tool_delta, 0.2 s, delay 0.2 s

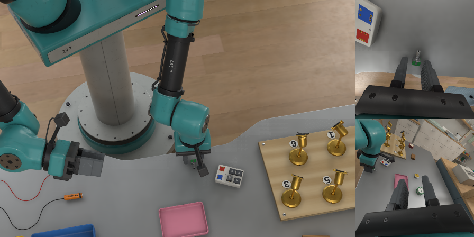R -220 1135 615, 97 22 -10, 6 -62 -78, 30. L -3 1383 771, 0 100 0, -100 0 -7, 30. Camera 1398, -3 84 54, 100 3 0

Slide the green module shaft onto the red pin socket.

R501500500500500500500 L500500500500500500470
